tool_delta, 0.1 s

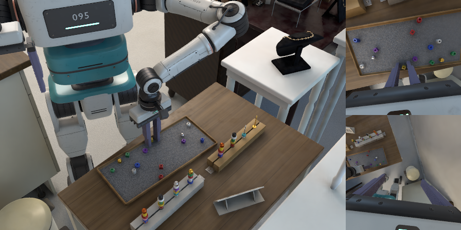R -378 583 644, 0 100 0, -95 0 -30, 128. L -68 948 807, 0 100 0, -78 0 -63, 25. Camera 966, 0 72 70, 100 0 0

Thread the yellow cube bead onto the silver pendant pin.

R500500500500500500500 L500500500500500500484
